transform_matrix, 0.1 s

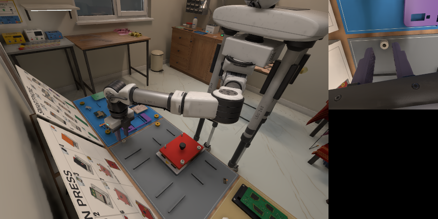R 770 -180 43, 0 1 -100, -99 -17 0, 29. Base. Camera 975 260 556, -57 -55 -61, -73 68 7
matrix: 0.167 -0.986 0.003 0.770 -0.986 -0.167 0.006 -0.180 -0.005 -0.004 -1.000 0.043; gripper: 0.029
base: 0.000 0.000 0.000

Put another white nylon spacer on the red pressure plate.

matrix: 0.166 -0.986 0.004 0.769 -0.986 -0.166 0.004 -0.180 -0.004 -0.005 -1.000 0.039
